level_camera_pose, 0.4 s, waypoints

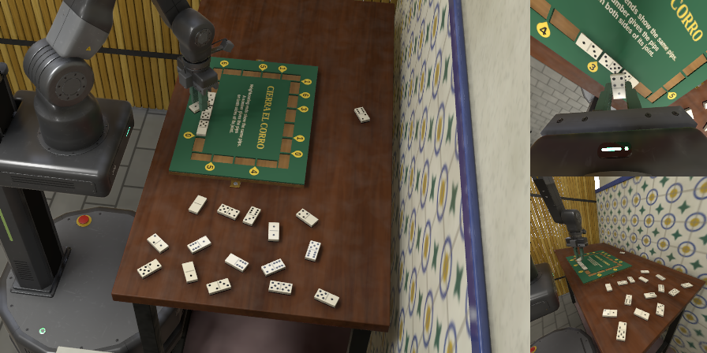R -148 1287 1382, 0 100 -1, 62 -1 -78, 23. Base. Camera 1373, 1 75 66, 100 -1 0
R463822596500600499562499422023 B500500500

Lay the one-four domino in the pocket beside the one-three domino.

R467823618500600499593500462013
